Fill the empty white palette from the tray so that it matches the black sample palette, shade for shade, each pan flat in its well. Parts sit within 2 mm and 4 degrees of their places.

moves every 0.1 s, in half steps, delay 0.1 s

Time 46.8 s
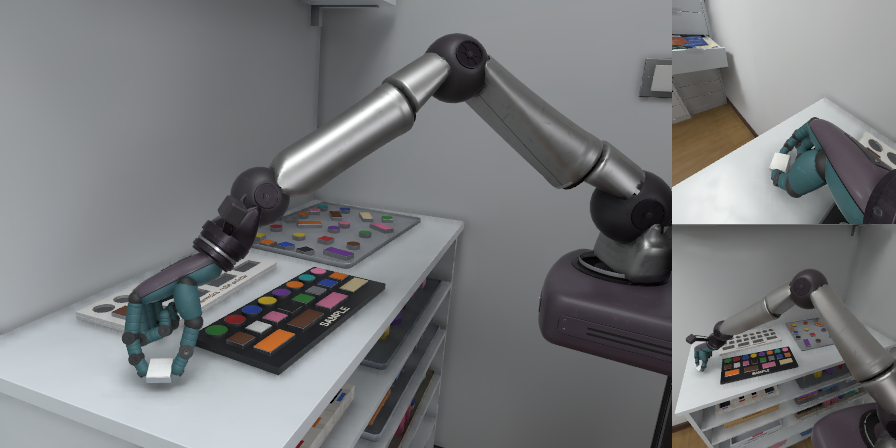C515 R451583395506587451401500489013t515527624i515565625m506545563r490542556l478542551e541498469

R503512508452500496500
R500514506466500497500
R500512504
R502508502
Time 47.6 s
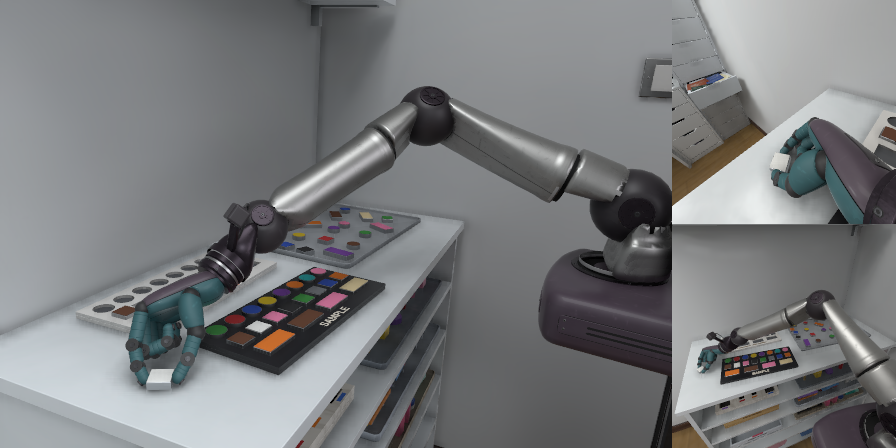C515 R451586396508571430401500489014t515527624i515566625m506545563r490543556l478542551e538513485

R502500500t500495500i500505500
Rt500493500i500506500m500499505r500500503l500499501
Rt500493500m500498507r500499504l501498505
Rt499494500i500504500m500498507r500499507l500499504
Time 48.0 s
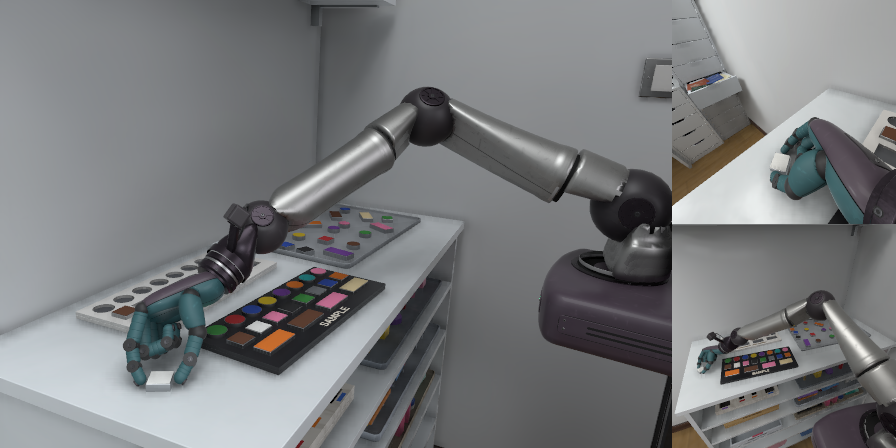C515 R451586396508571430401500489021t515522624i515571625m506544565r490542558l478541552e538513485

R502498500502500500500i500503500m500500506l500499503
R504490498512500501500t499497501m500500504r500499504l500500502
R504480496526500504500t499499501m500500503r500500503l501499504
R505474494539500505500t500505500i500496500m500500501
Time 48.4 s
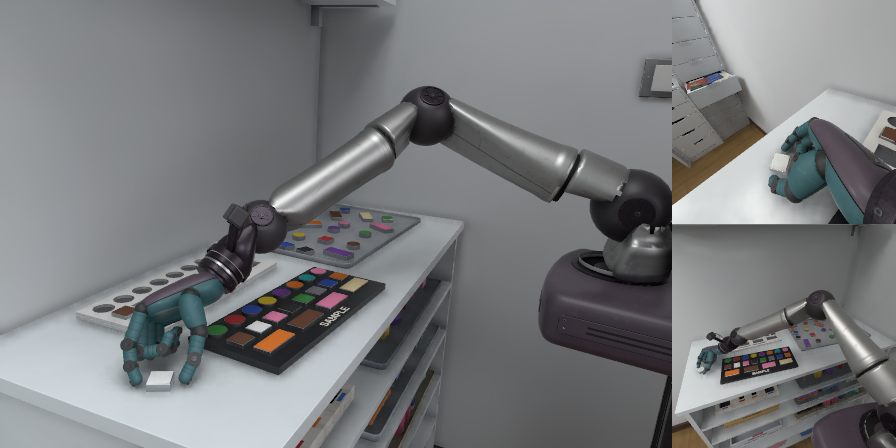C515 R451586396508574433401500489027t515517624i515575625m506543573r490540564l478540557e539509481

R503474494545500506500t501511499i501491499m500500498r500501498l501500500
R502478494549500506500t501513498i501488498m500500497r500500497l501500497
R502482494549500506500t500498500i500503500m500500501r500500501l500500501
R502486494549500506500i499507501l500500502
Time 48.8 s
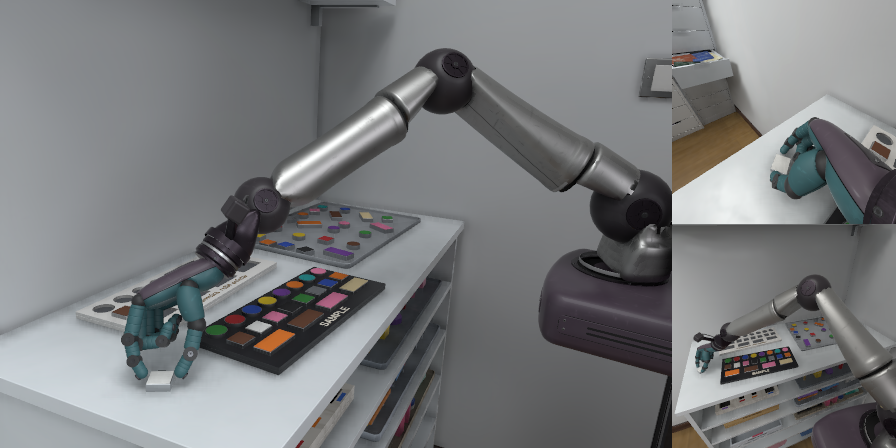C515 R451583396506588454401500488011t516528623i516565624m506543571r490541563l479539557e543494462

R503488492549500506500l500500502
R503492492549500508500
R503494492549500508500
R503496494545500506500
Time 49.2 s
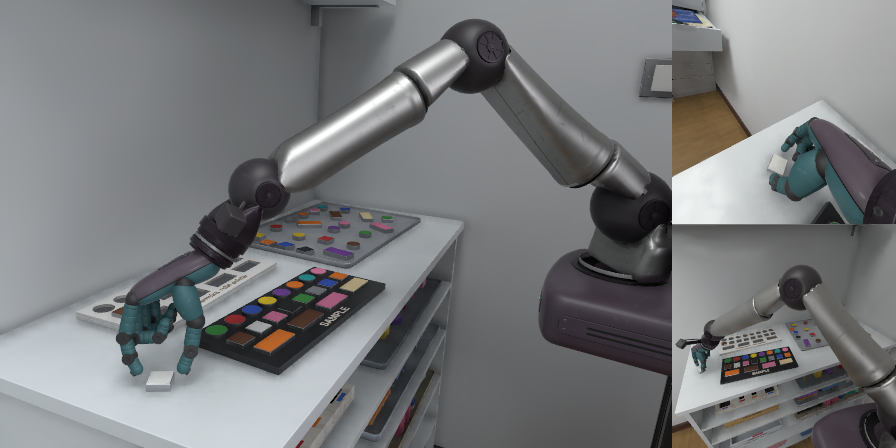C515 R451582395502598480401500488023t515520624i515573625m506543574r490541566l479539559e548489442

R502496494537500505500
Re509508459
R502498498512500501500
hold
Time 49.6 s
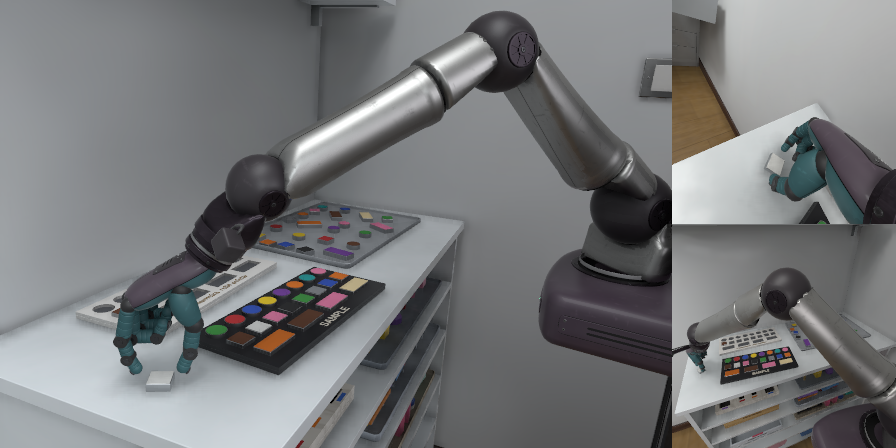C515 R451582395500600499401500488023t515520624i515573625m506543574r490541566l479539559e550489433

hold
hold
hold
hold
hold
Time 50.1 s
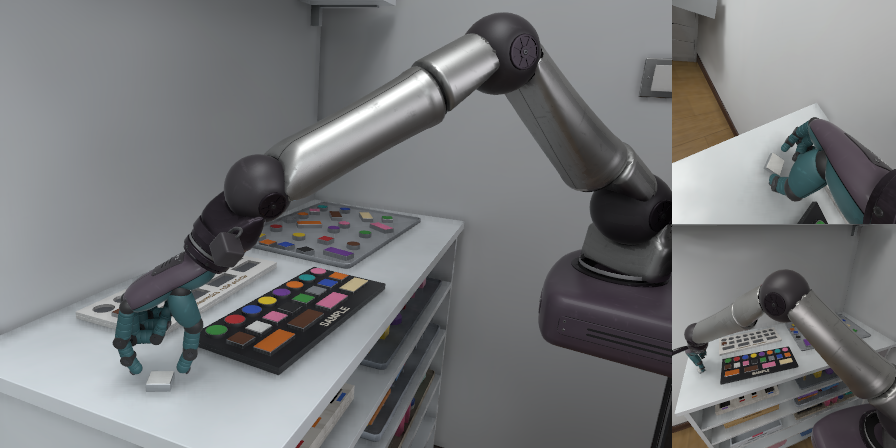C515 R451582395500600500401500488023t515520624i515573625m506543574r490541566l479539559e550489433

R504498500
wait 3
R502504500500502502500t500502500i500499500
R504512500500504502500t500501500
R504518500500504500500
R504516500t500505500i500495500
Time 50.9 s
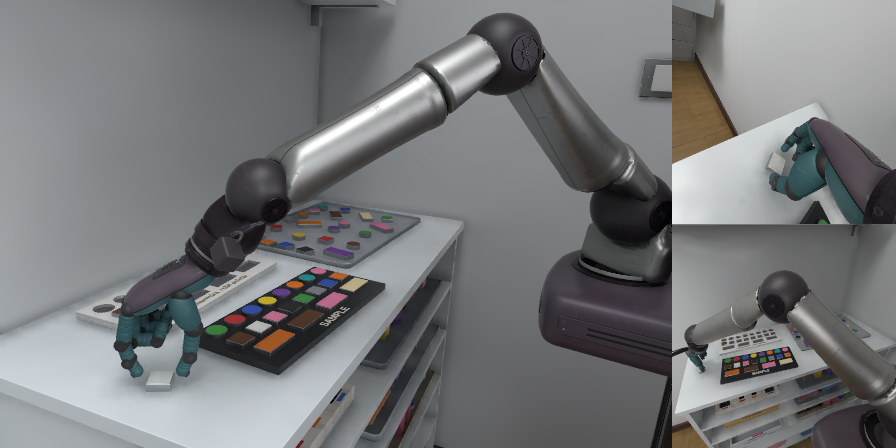C515 R451584395500600500401500490022t515521624i515573625m506543574r490541566l479539559e551490431

R502510502
R502504502i500495500
Rt500504500i500495500
R502500502i500495500
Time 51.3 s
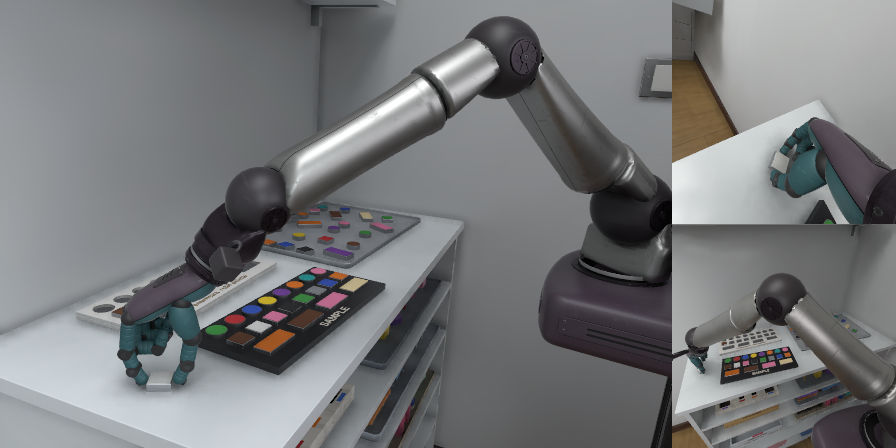C515 R451585395500600500400500490014t515526624i515567626m506543574r490541566l479539559e550491431

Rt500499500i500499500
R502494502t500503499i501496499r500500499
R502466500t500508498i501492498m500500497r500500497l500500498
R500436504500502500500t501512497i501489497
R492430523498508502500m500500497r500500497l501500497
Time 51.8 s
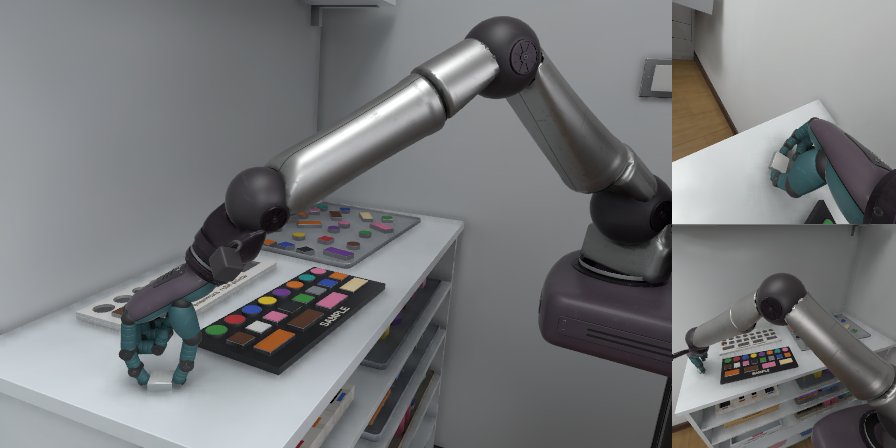C515 R451583395500600500400500490013t515527624i516566625m506543572r490541564l479539558e551489432

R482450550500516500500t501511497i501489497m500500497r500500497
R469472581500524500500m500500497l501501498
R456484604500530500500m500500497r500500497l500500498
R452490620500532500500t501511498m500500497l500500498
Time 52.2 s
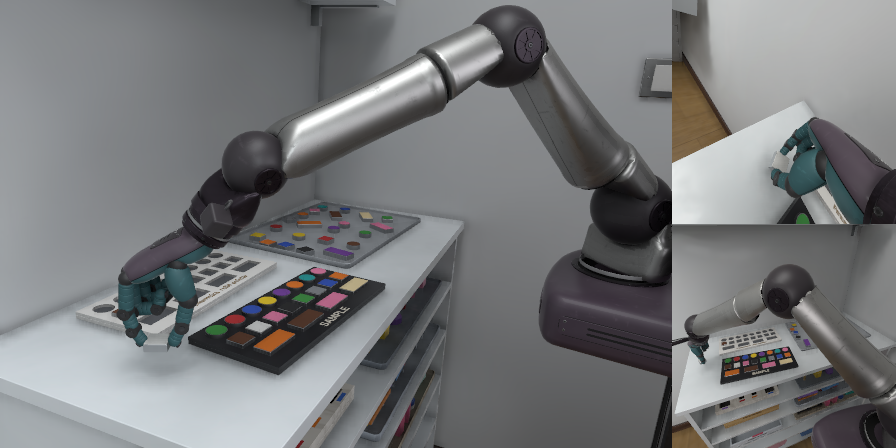C515 R447575403500600500400500500012t515527624i515565625m507543568r491541561l479540555e551488435

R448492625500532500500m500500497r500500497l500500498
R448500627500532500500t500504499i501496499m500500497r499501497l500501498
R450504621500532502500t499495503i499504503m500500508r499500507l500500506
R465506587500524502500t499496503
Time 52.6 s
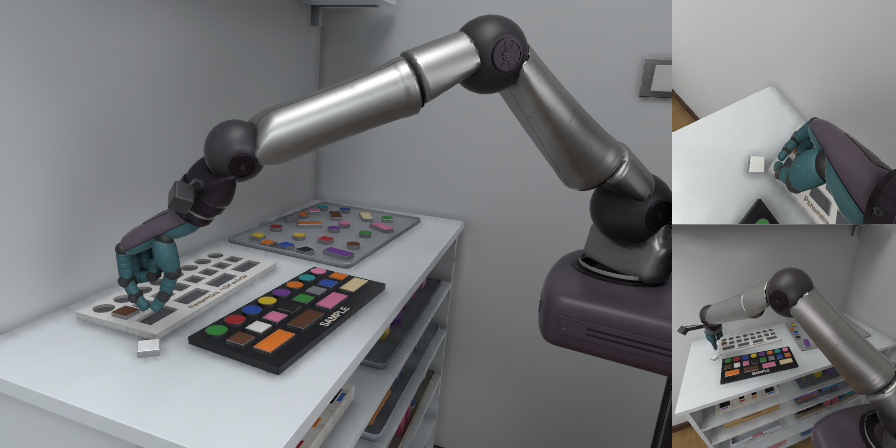C515 R438574424500600500402500519000t516539622i517554622m507543565r490541558l479540553e547492440

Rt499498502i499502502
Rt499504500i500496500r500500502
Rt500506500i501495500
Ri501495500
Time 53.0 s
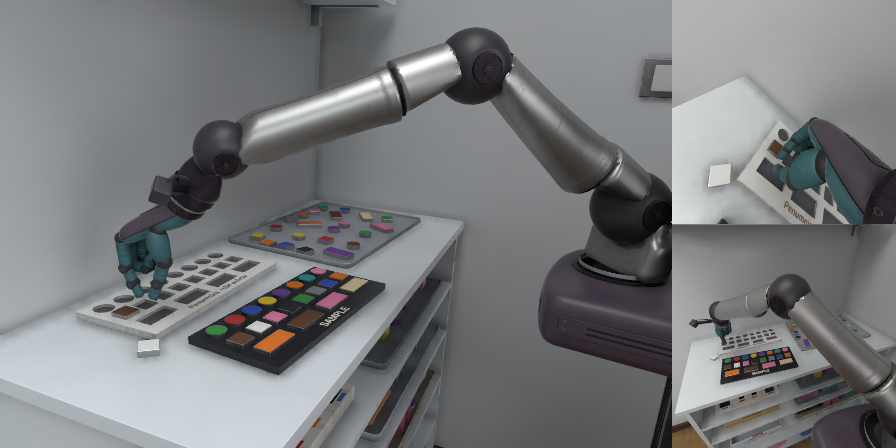C515 R435575433500600500404500527000t515537624i516556625m507543574r490540566l479539560e545493441

Rt500504500i500495500
R504496496500496500500t500488500i499511500
R509494485500486500500t500481500i498521500
R514492471500474500500i499518499
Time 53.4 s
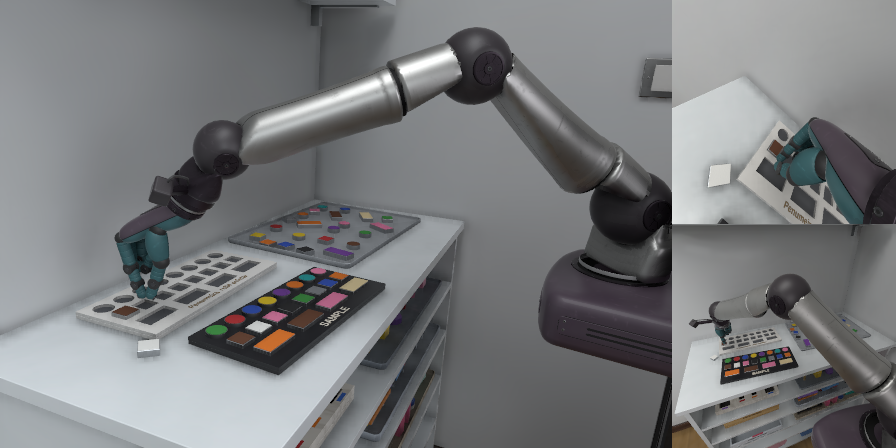C515 R435575432500600500403500526001t515534625i516558626m507543574r490540566l479539560e545493442

R519492458500464500500
R522494448500458500500
R523500442500456500500i500501500
R523510444498456500500
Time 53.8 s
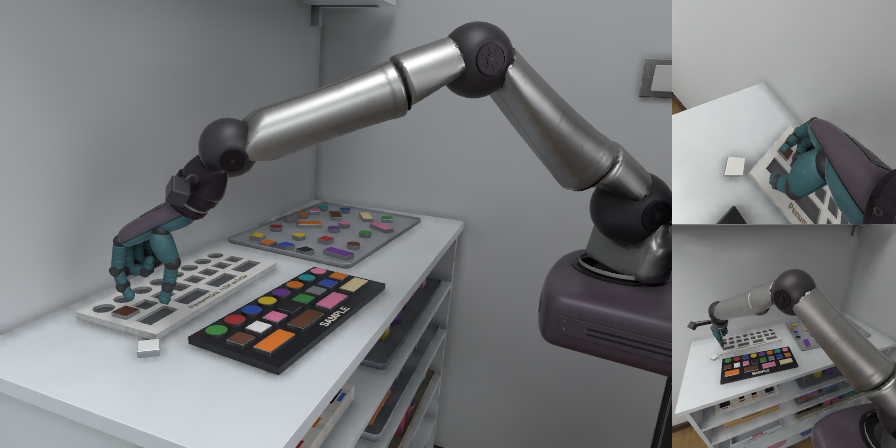C515 R437574425500600500400500505022t515521624i515572625m507543574r490540566l479539560e546490445

R522520448498454500500
R520526456500458500500
R515524467500466500500
R510518479500478500500
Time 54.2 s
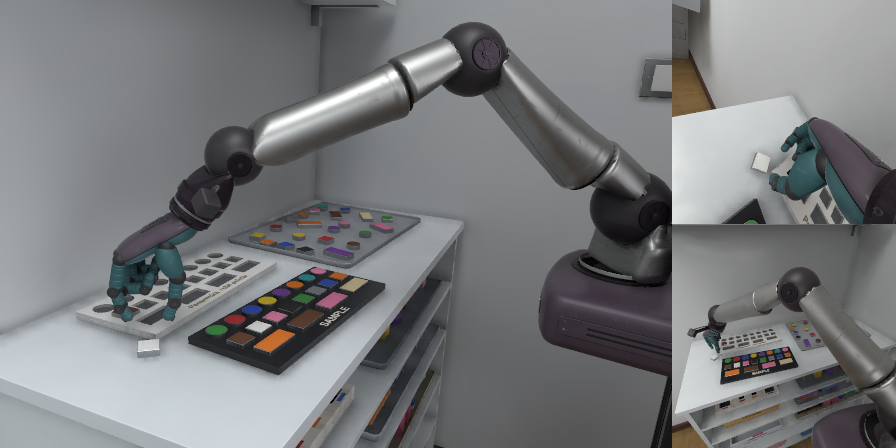C515 R440578416500600500402500480022t515521624i515573625m507543574r490540566l479539560e545492450

R507512489498488500500
hold
hold
hold
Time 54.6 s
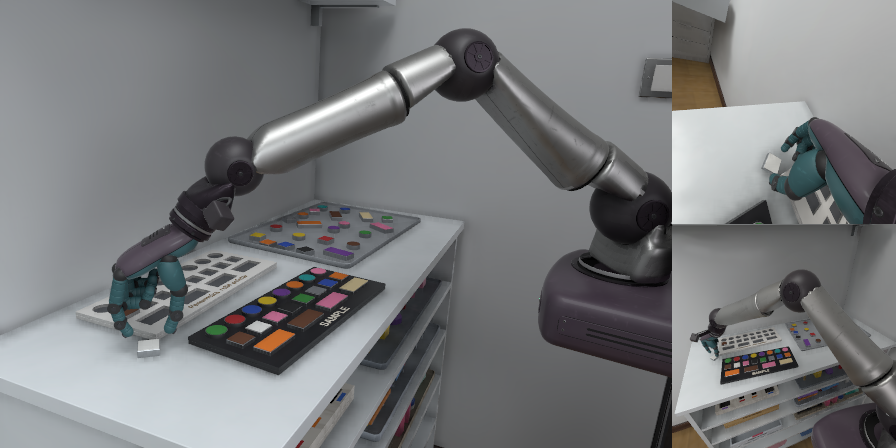C515 R441580414500600500404500473022t515521624i515573625m507543574r490540566l479539560e544493452

R502512500500498500500
R502524498
R502530498500496500500
R502522498500498500500t500506500i500496500
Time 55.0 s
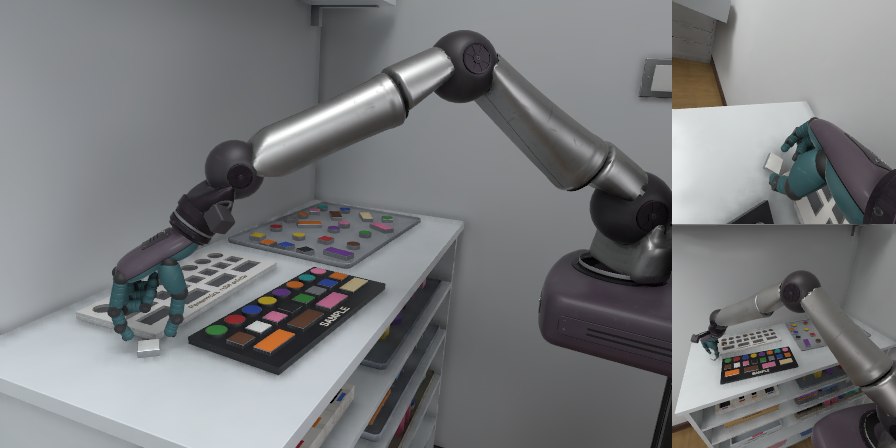C515 R441583414500600500404500472022t515521624i515573625m507543574r490540566l479539560e543494452

R502514500
Rt500505500i500496500
Rt500505500i500496500
Rt500504500i500496500
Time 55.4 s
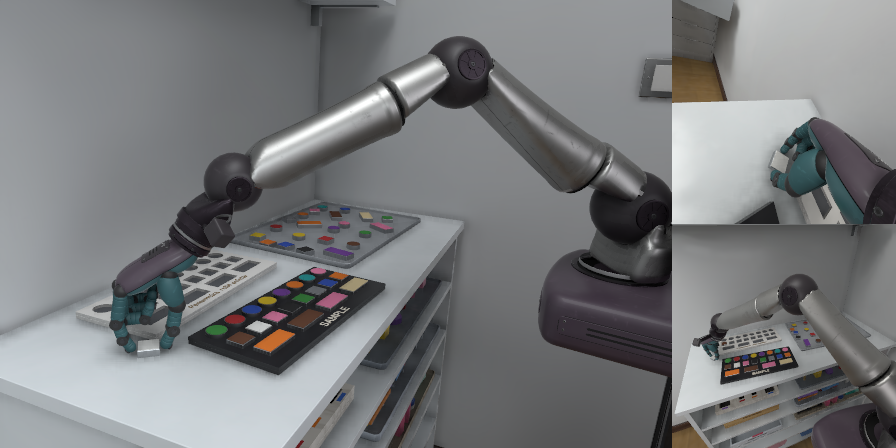C515 R441585414500600500404500471015t515526625i515569625m507543574r490540566l479539560e542495452

Rt499500500i500498500
Rt500504499i500496499
Rt501508498i501492498m500500498r500500497l500500498
Rt501512497i501489497m500500497
